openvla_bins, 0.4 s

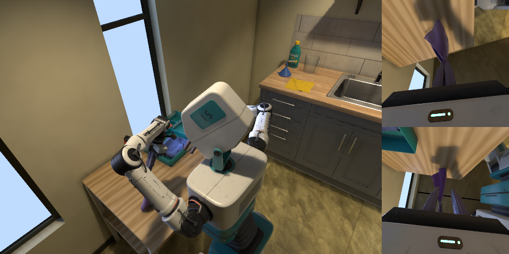R -13 133 1334, -55 81 -21, 75 36 -55, 39. L -211 214 1131, -31 89 33, 62 45 -64, 3. Base. Camera 1132, -7 -78 -62

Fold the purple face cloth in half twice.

128 128 128 128 128 128 77 137 144 126 128 127 128 0 128 128 128
